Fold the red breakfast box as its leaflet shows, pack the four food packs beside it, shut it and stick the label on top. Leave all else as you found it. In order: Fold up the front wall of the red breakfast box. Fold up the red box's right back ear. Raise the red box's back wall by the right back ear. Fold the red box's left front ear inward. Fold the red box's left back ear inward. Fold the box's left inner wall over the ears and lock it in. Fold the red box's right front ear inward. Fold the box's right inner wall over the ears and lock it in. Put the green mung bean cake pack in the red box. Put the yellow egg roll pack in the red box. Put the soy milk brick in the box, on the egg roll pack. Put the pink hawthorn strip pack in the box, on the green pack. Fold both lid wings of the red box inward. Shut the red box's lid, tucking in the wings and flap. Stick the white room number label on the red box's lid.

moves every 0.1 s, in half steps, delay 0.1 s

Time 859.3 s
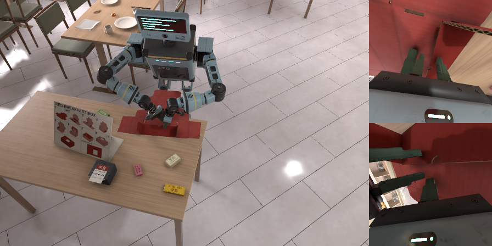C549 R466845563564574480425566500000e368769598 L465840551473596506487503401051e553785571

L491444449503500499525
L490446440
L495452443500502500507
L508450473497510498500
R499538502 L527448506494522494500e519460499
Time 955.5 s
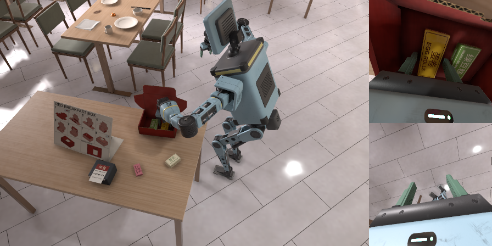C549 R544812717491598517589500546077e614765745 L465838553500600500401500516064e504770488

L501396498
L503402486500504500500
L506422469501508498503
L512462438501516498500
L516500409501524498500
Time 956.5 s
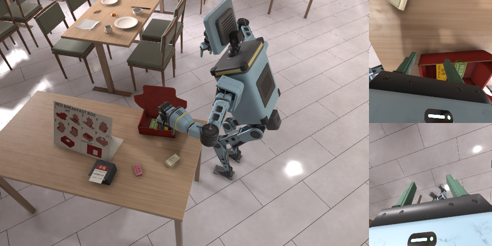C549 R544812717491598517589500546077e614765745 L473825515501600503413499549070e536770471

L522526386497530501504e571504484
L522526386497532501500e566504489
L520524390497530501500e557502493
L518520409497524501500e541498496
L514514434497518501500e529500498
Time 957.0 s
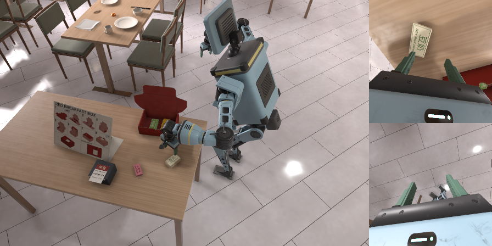C549 R544812717491598517589500546077e614764745 L478831486501600501429499570074e553771468

L506508464497510501500
L502502488497504501500
L498498499
hold
L500502500
L502516501
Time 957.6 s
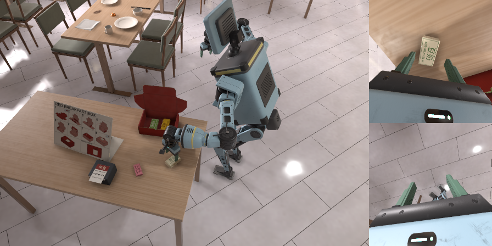C549 R544812717491598517589500546077e614764745 L479832481500600500433500574074e554771468

L503532499
L504550497
L506560497e500508500
L507554495e500508500
L505538496e500506500
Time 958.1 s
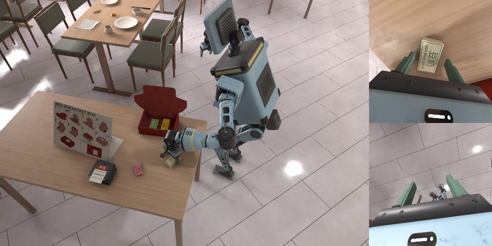C549 R544813717491598517589500546077e614764745 L480844481500600500432500574074e554772468

L503520499
hold
hold
L500500500500500500467
hold
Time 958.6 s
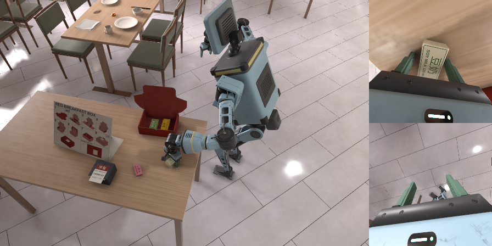C549 R544812717491598517589500546077e614764745 L481848481500600500432500574074e554772468

hold
hold
hold
hold
L500496500
L500484500500500500490
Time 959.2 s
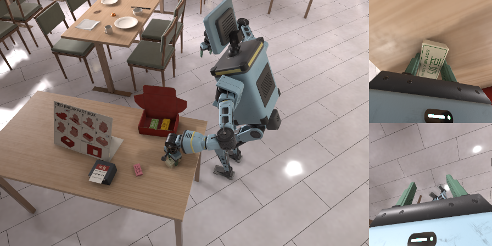C549 R544812717491598517589500546077e614764745 L481847481500600500432500574048e554772468

L500468500
L500450500
L500442500e514498499
L500462500
L500486500
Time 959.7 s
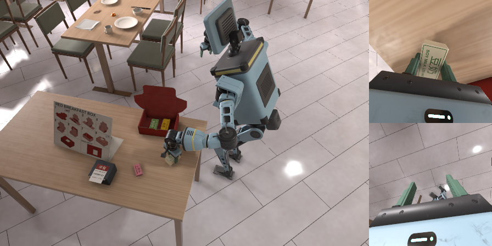C549 R544812717491598517589500546077e614764745 L481836480500600500433500574048e556771467

hold
hold
L500474500
L499448506
L493442533500492500500
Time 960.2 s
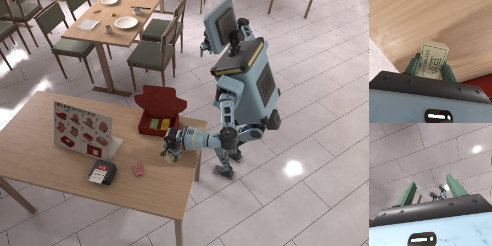C549 R543812717491598517589500546077e614764745 L481832480500600500433500574048e556770467

L486452563500482500500
L480472590500476500500e454502504
L477488608501472498500e443506505
L475492614503470499500e427502512
L475492614502470501500e426496514
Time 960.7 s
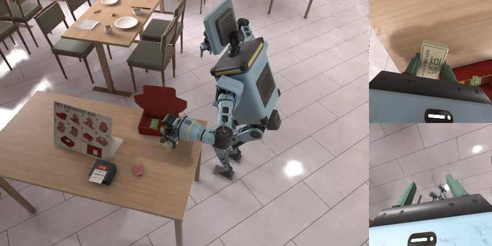C549 R543812717491598518589500546077e614764745 L475823505500600500417500556048e543769469

L478494614500470500500e417498522
L475492614500470500500
L476494613503470499500
L476492613502470501500
L477494611500470500500
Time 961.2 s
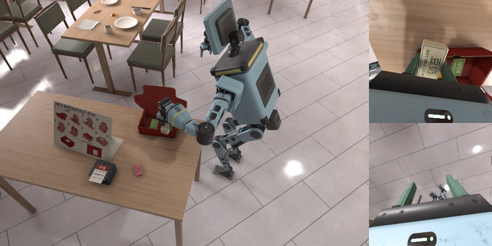C549 R543812717491598518589500546077e614765745 L469822533500600500406500534048e518768478

L478504602500472500500
L485532572502480501500
L493558537502490501500
L498572512
L499572502
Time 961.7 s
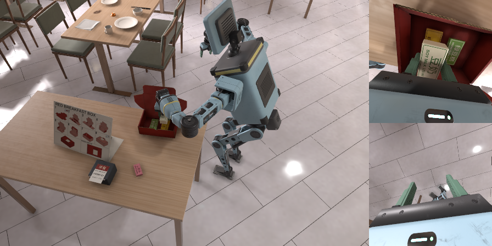C549 R544812717491598517589500546077e614765745 L465833553500600500401500516048e504770488

L500556500
L501538498500500500514
L501518498
L500506500
hold
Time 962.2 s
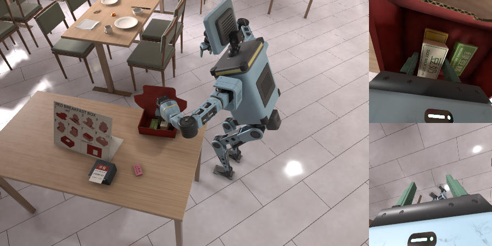C549 R544812717491598517589500546077e614765745 L465842553500600500401500516062e504772488

hold
hold
L501472498e502488497
L501440498
L498412499500498500500
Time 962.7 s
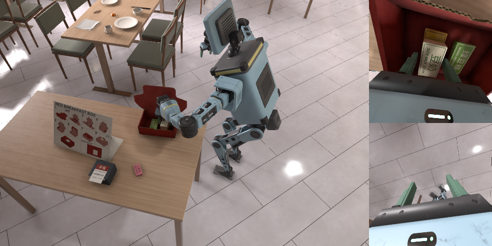C549 R544812717491598517589500546077e614765745 L465833553500600500401500516062e504770488

L497400496500494500500
L493416484500480500500
L486448467501460498500
L477482451501440498500
L471504441498428499500
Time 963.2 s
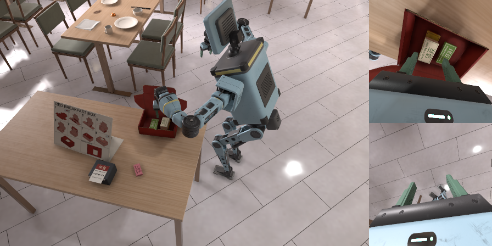C549 R544813717491598517589500546077e614765745 L462818546500600500401500487062e508768485

L471512436498424499500
L471512436500422500503
L471512436500422500500
L470512435500422500500
L469512437499422502500
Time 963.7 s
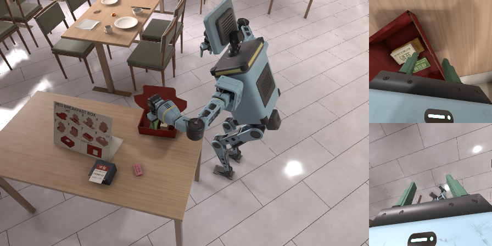C549 R544812717491598517589500546077e614765745 L454821529501600500436500423062e514768481

L471512436497422501500
L471510436497422501500
L471510436497422501500
L470512435496422503500
L470512435496422503500
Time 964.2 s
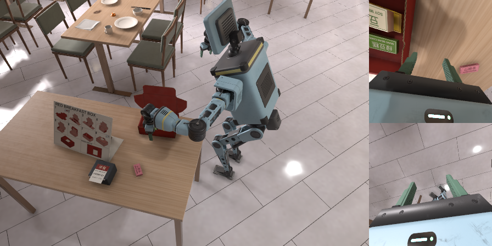C549 R544812717491598517589500546077e614765745 L446824511501600498506498400065e515768480

L471512436495422502500
L471512436494422503500
L471512436495422504500
L472510434494424506503
L471510433493424505500
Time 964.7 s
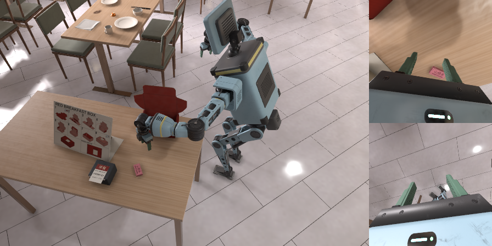C549 R544812717491598517589500546077e614765745 L438827493501600494572495431068e513769481

L471510433493422505500
L471512436492422507500
Re499500502 L471512436492424507500e472498521
L471510433492424507500e462498527
L471508436492424507500e460500535
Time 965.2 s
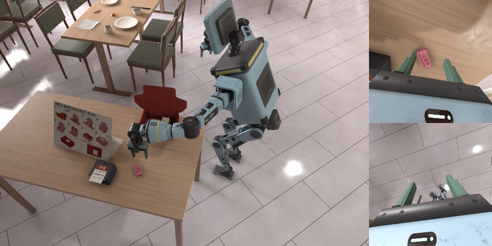C549 R543812717491598517589500546077e614765745 L430830475504599488600496499068e505769487

L476508448492438507500
L483504461494454506500
L491502479496476503500
hold
hold
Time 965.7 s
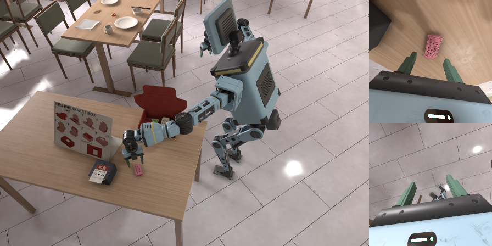C549 R544812717491598517589500546077e614765745 L426832467505599486594500535068e498770494

L501500498500500500500
hold
hold
L500516500
L500534500
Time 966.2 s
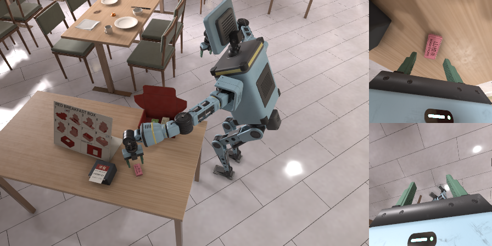C549 R544812717491598517589500546077e614765745 L427834466505599486594500535068e498771494

L500550500
L501558498
L501552498
L500538500
L500520500497500501500
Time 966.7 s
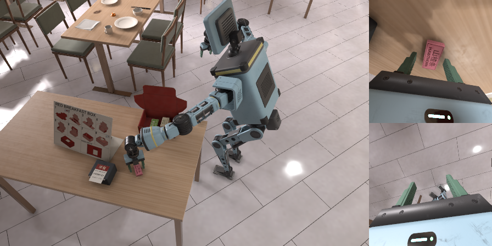C549 R544812717491598517589500546077e614765745 L427846466506599486594500535068e496776497

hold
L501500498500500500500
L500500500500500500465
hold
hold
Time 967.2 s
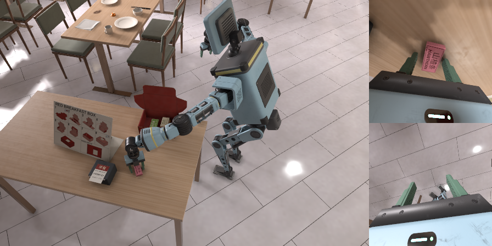C549 R544812717491598517589500546077e614765745 L427847466505599485594500535048e496776497

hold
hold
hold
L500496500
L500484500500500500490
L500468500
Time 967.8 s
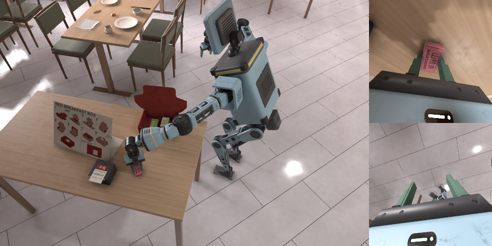C549 R543812717491598517589500546077e614765745 L427846466505599485594500535039e496775496

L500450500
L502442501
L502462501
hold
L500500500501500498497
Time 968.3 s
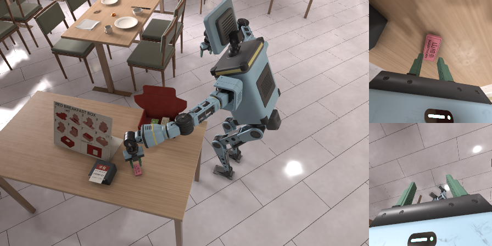C549 R544812717491598517589500546077e614765745 L427836466505599485594500535029e498772494

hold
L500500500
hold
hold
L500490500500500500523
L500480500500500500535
